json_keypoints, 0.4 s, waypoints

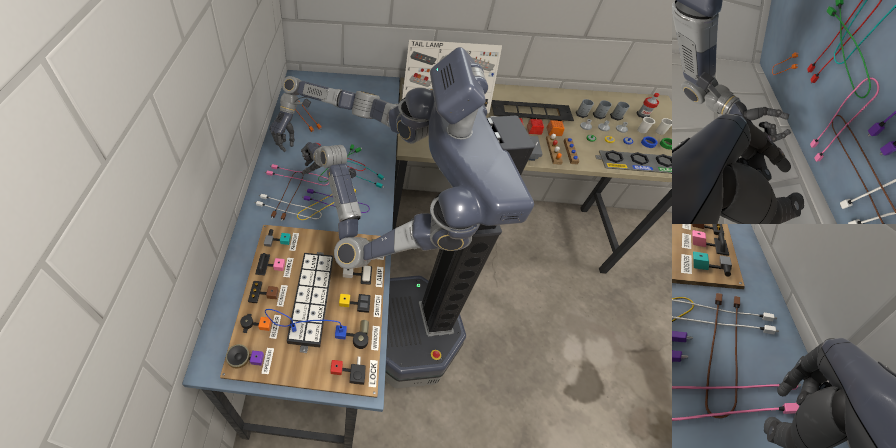R 515 -479 115, -17 20 -97, 76 65 0, 13, tips 15 27 124, 15 67 125, 6 43 74, -9 40 66, -21 39 60. L 446 -246 218, 60 -15 -79, 25 97 0, 13, tips 15 -28 125, 16 -67 126, 6 -44 74, -10 -40 66, -22 -39 60. Base. Camera 450 849 1289, -6 -61 -79, -99 10 0
{"right": {"points": [535.3, -502.6, 230.5, 502.9, -489.6, 114.5, 527.9, -468.2, 114.6], "thumb": [15.0, 27.1, 124.2], "index": [15.4, 66.7, 125.4], "middle": [6.2, 43.4, 73.8], "ring": [-9.4, 40.0, 65.9], "little": [-20.8, 38.7, 59.9]}, "left": {"points": [373.8, -227.4, 312.0, 449.7, -229.8, 217.7, 441.5, -261.5, 217.6], "thumb": [15.1, -27.6, 124.7], "index": [15.5, -67.0, 126.0], "middle": [6.1, -43.7, 74.3], "ring": [-9.8, -40.3, 65.7], "little": [-21.5, -39.0, 59.5]}, "base": [0.0, 0.0, 0.000]}

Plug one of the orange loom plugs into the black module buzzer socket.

{"right": {"points": [535.4, -502.7, 230.2, 503.1, -489.8, 114.2, 528.1, -468.4, 114.3], "thumb": [15.4, 26.9, 124.0], "index": [15.3, 66.5, 125.4], "middle": [6.1, 43.5, 74.1], "ring": [-9.5, 40.0, 65.4], "little": [-20.6, 38.6, 59.9]}, "left": {"points": [373.8, -227.4, 311.9, 449.7, -229.8, 217.6, 441.6, -261.4, 217.5], "thumb": [14.9, -27.7, 124.7], "index": [15.4, -66.8, 125.9], "middle": [6.0, -43.9, 74.4], "ring": [-9.8, -40.2, 65.8], "little": [-20.9, -39.6, 58.7]}, "base": [-11.2, -97.3, -0.120]}
